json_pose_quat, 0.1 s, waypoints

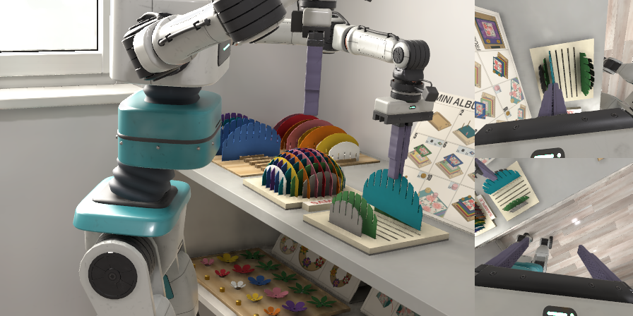R 329 -200 326, 0 0 -100, 0 -100 0, 128. L 521 83 130, -3 4 -100, -80 -60 0, 1. Base. Camera 334 -1607 573, -9 96 -25, 99 11 4
{"right": {"position": [0.329, -0.200, 0.326], "rotation": [0.001, -1.000, 0.000, 0.000], "gripper": 0.128}, "left": {"position": [0.521, 0.083, 0.130], "rotation": [0.014, -0.894, 0.448, 0.023], "gripper": 0.001}, "base": [0.000, 0.000, 0.000]}

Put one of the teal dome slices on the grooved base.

{"left": {"position": [0.520, 0.084, 0.122], "rotation": [0.013, -0.894, 0.448, 0.022], "gripper": 0.000}}
